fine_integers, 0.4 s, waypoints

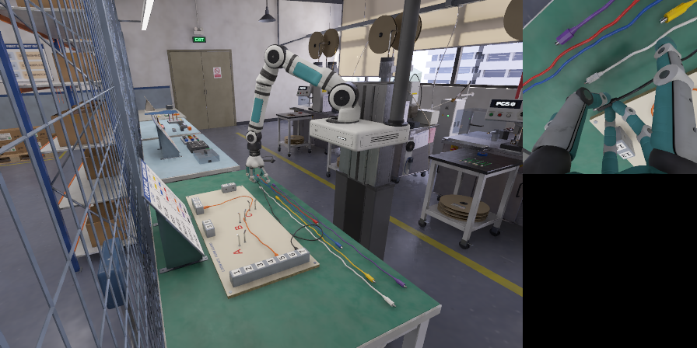R 361 -332 866, 0 1 -100, 100 10 0, 8, tips 0 -11 145, 96 -31 142, 7 10 145, -7 10 145, -89 -29 145. Base. Camera 883 987 1443, -36 -86 -36, -92 40 -4
36145,-33153,86572,-21060,-23223,-38,764,0,-1127,14477,9593,-3094,14226,654,960,14457,-696,1048,14521,-8933,-2900,14496,0,0,0

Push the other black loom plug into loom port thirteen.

35744,-34069,95572,-21053,-23231,-37,0,0,673,13276,9421,-3040,14345,-295,-436,13462,255,-354,13467,-8970,-2916,14498,2,8,6
